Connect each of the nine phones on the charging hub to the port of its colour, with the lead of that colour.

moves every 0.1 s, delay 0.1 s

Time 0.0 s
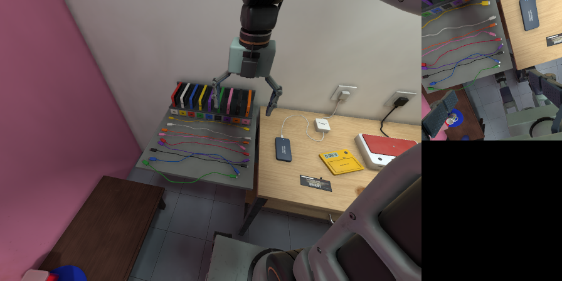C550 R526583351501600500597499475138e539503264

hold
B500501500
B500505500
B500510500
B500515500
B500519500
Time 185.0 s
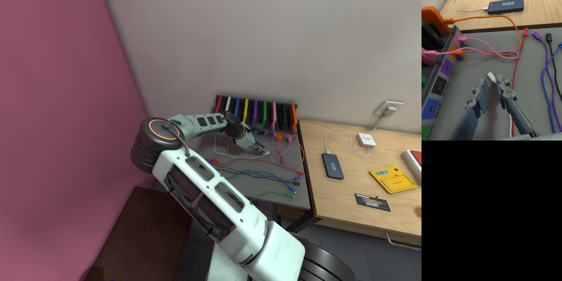C550 R565664377570570509513500401020e474570307

R506500500500485500500
R506499500501485500500
R506500499500486500500
R505500499500487500500
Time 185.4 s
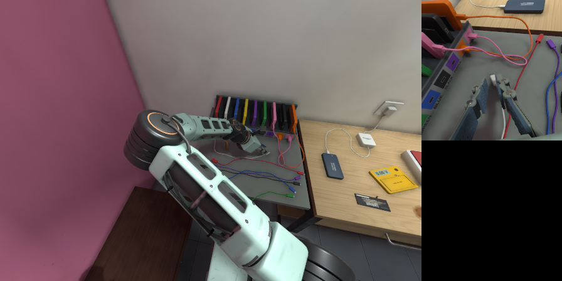C550 R568664377567570524534500406020e475563305

R505500499500488500500
R506499499500492500500
R506500500500495500500
R504500501
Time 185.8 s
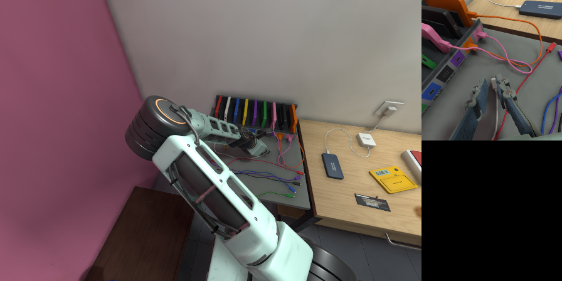C550 R570664377562571535549500413020e479557306

hold
hold
hold
R500509499
R500518499
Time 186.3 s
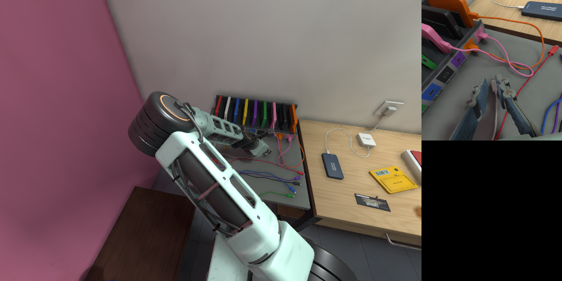C550 R571664377561570536551500414020e480556307

R500519499
R500514499
R500508499
hold
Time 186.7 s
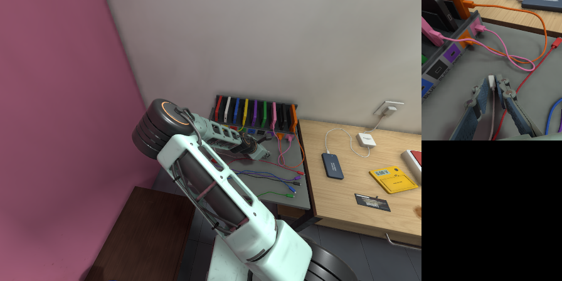C550 R571671376561570536551500414020e479561309

hold
R500501500
R500498500
hold
R500498500
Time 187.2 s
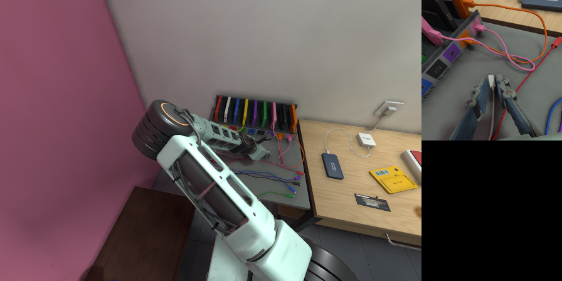C550 R571670376561570536551500414020e479561309

hold
hold
R500500500500500500493
hold
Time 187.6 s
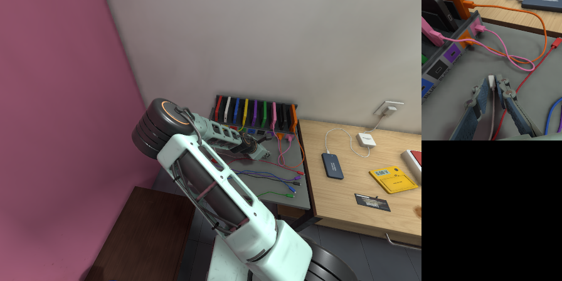C550 R571670376561570536551500414020e479561309

hold
hold
hold
R500503500
R500505500
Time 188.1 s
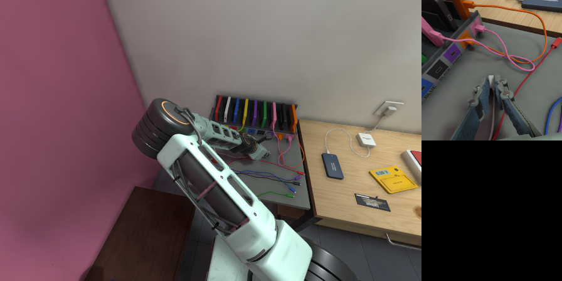C550 R571670376561570536551500414013e479561309

R500504500
R500503500500500501497
R500503500500500501496
R500503500499500500509
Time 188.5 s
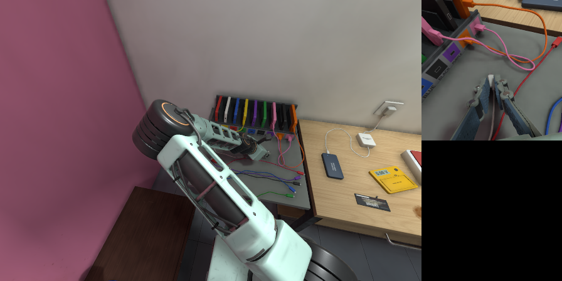C550 R571671377561570536551500414013e480561309

R500503501499500500490
hold
hold
hold
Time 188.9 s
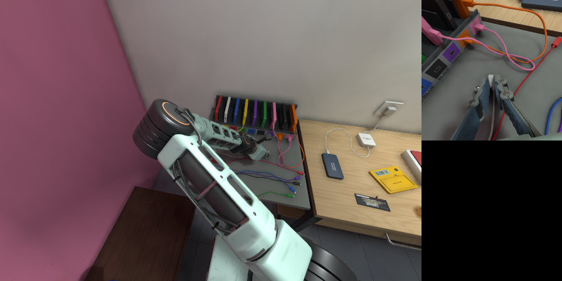C550 R571671377561571536551500414012e479561309

hold
hold
R499502501
R496496499500500500500
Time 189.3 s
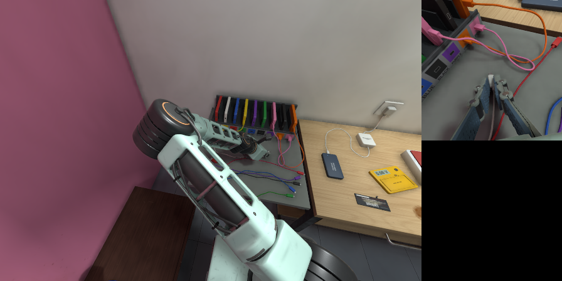C550 R571671377561571536551499414012e479561309

R491487496499499498500
R487478493496498495500
R485476492493496490500
R485476492491495487500
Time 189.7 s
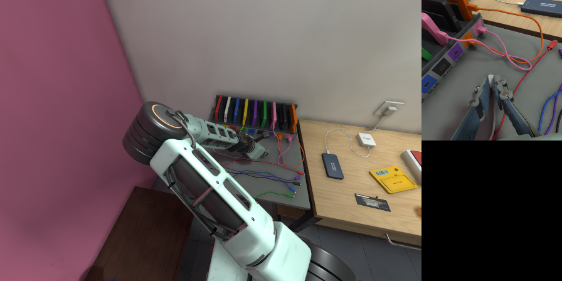C550 R568666375563570535553496415012e476559304

R484475492491495485500
R483476493491495485500
R481477494490495485500
R480479496490495485500
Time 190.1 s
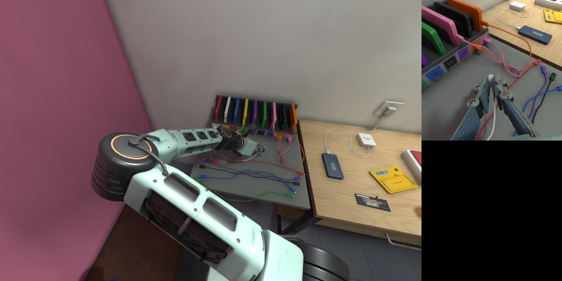C550 R560655371573560532556473422012e464566289

R478481498490495486500
R475483500490494486500
R474485501490494486500
R473488502490495485500
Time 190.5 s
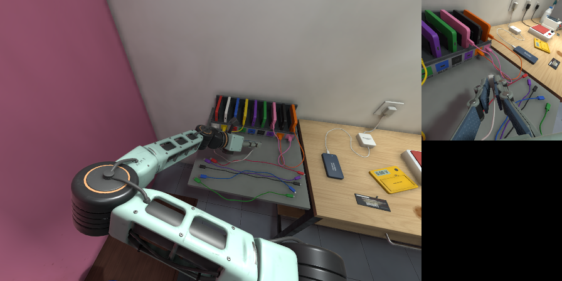C550 R550646370583548530554449433012e458572279

R472490504490495485500
R471491505490494486500
R471491505490494486500
R472492507491495486500
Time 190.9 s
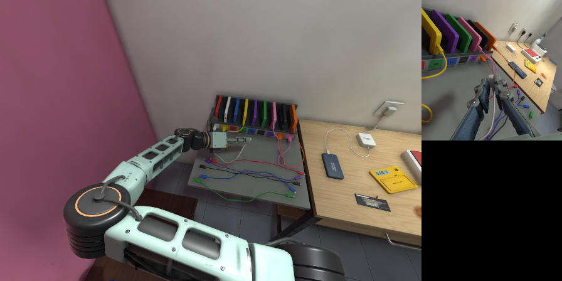C550 R538641372589534531545429446012e455580273

R473493510491495486500
R475495514490494486500
R477497517490494486500
R480500521490494485500
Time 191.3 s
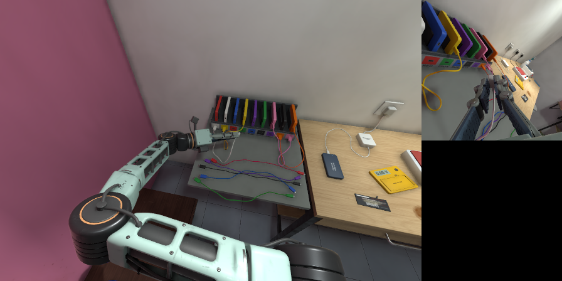C550 R525637377592517535530412463012e454589274

R483503524490494486500
R487505526490494486500
R489507527490494486500
R491509528491494486500
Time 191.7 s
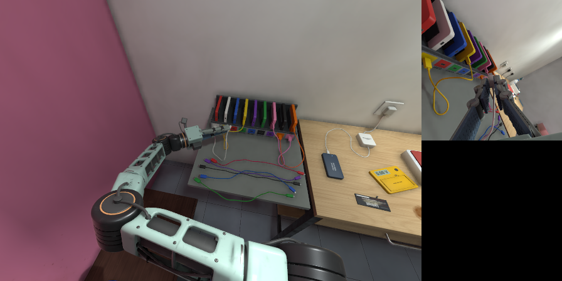C550 R518638387592504540514404478012e456596279

R492511527491494486500
R494515526490494486500
R497519523490493486500
R500523519490494487500
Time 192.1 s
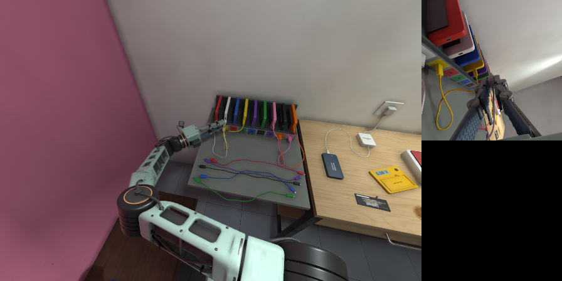C550 R514643398588491547494400493012e460608287

R502525515491495488500
R503523514494496491500
R503518514497497496500
R502510511
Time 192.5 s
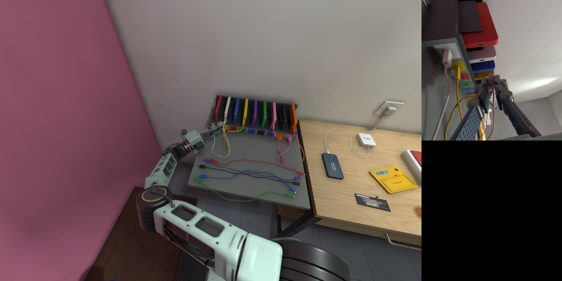C550 R515654406582483555477403504012e466620292

R502504505
hold
hold
hold
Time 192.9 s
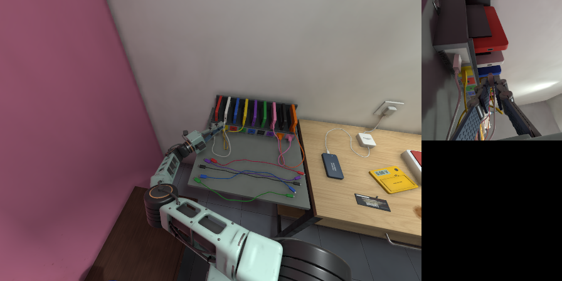C550 R516656409581483556476403505012e468622295

R501499506499500499500
R503498512
R504498512499500499500
R502499509
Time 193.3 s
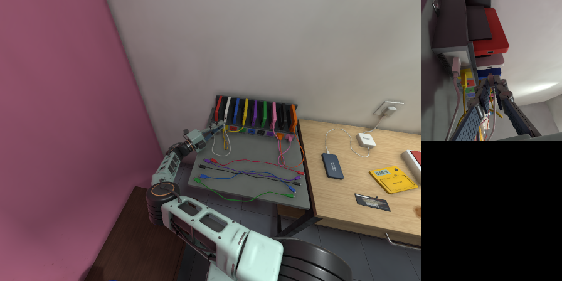C550 R517656411581483556475403506012e470622297

R500500506
R500500504
R501500503
R501500504
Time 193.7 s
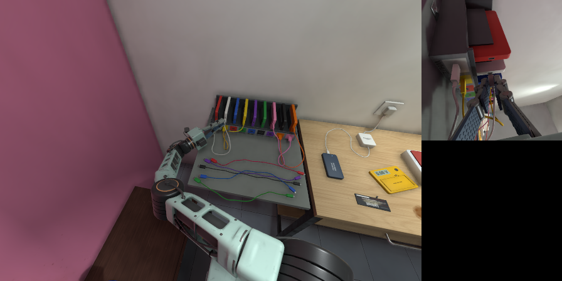C550 R517656414581483556475403506012e472622300

R501500506
R501500507
R501500507500499500500
R501500508499498500500
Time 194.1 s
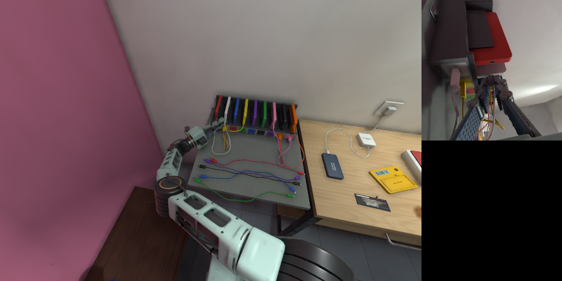C550 R517656416581483556475403506012e473623302

R501500508
hold
hold
R500500505500498500511
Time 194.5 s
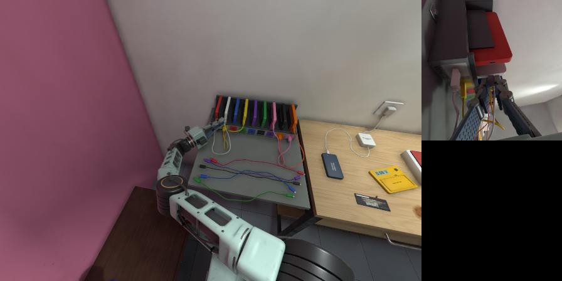C550 R517656417581482556475403507012e474623303

R500500503500499500500
R501500499
R499500495500500500500
R494501491
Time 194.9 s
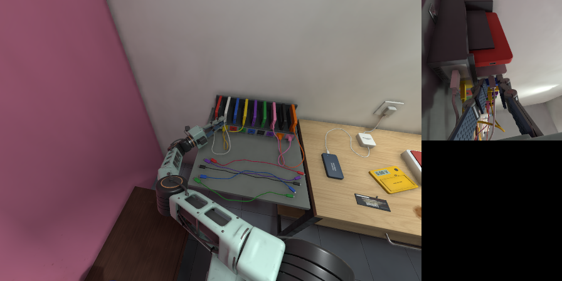C550 R517656416581482556475403506023e473623302

R489502485
R486501476499500502500e482496475
R487500470499499504500e476491466
R489497472498496508500e471477461
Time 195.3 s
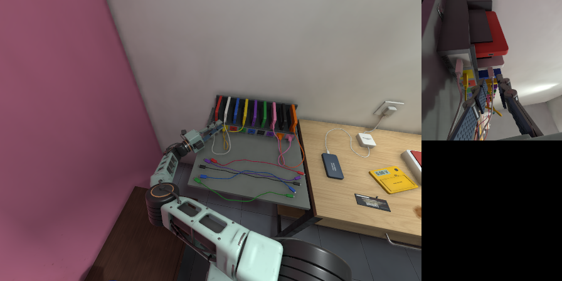C550 R513656408581484557476403507023e469622296

R493495479496494513500e472465462
R495493482495493516500
R496492483495493516500
R496490485495493516500
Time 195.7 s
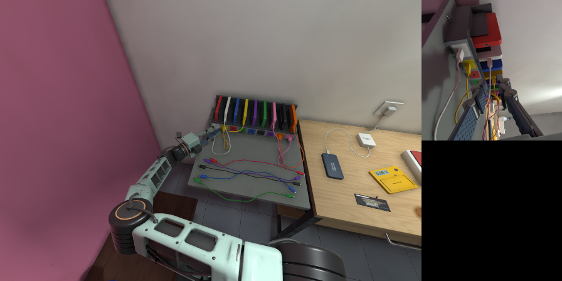C550 R509654399576504565495401511023e457609279

R497488486495493516500
R498487486495492516500
R498488486495492515500
R498490485495493515500
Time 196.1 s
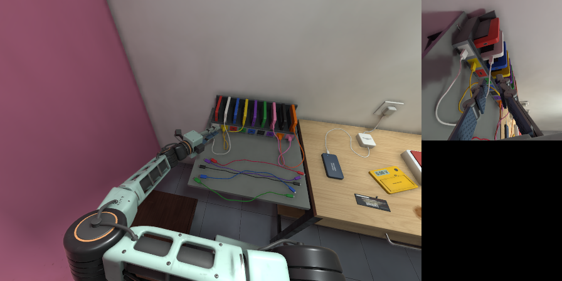C550 R508648392561528574519404521023e452586264

R498492484495493516500
R499494484495493515500
R499496484495493515500
R499498484495492516500
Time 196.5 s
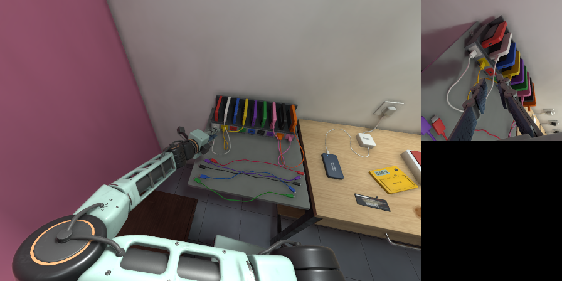C550 R507646385546545577536412530023e453573258

R500499484495492516500
R500500485495493515500
R500501485495493515500
R501501485495492515500
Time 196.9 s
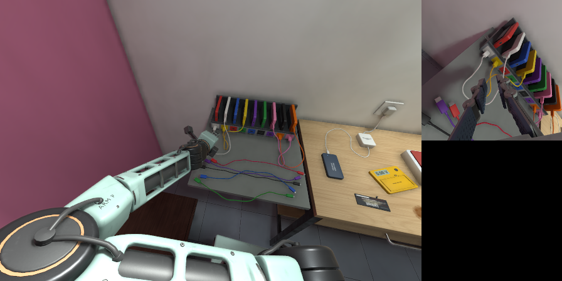C550 R507646378524559577552425541023e457559256

R501502486495492515500
R501504486495492516500
R501505487495492516500e515481527
R501507488495492516500
